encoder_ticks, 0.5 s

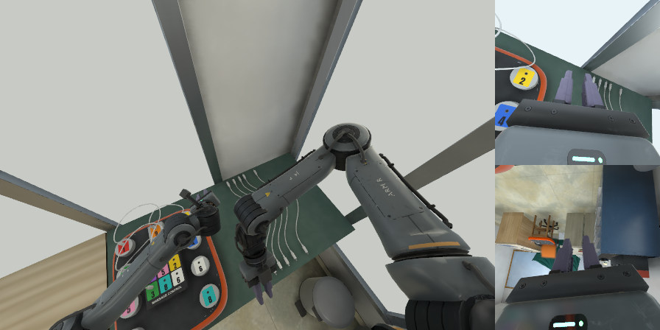R joints 87 27 -112 123 -59 29 1, 172 -62 1047, -70 15 -70, 1 -98 -21, 22. L joints 48 20 -70 101 -33 -78 -60, 563 -6 1047, 76 -4 -65, 15 -96 23, 22. Torso joints 549. Base. Camera 224 -34 1672, 51 -27 -82, -46 -89 0
3033,2359,772,3453,1382,2374,2054,22,2598,2279,1248,3200,1673,1162,1360,22,549,0,0,2048

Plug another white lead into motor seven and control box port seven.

2929,2227,680,3344,1378,2296,2097,22,2693,2123,998,2936,1768,1207,1365,22,547,0,0,2048
